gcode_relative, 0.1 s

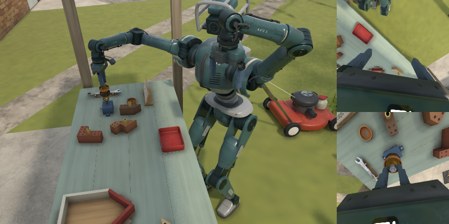R 508 -408 190, 0 0 -100, 74 68 0, 27. L 355 311 434, 0 0 -100, 0 100 0, 110. Base. Camera 1059 878 919, -50 -65 -57, -77 63 -4

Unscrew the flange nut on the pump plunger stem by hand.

T1 G91 G1 X0.0 Y0.0 Z0.0 A0.0 B0.0 C-11.7 S26.5
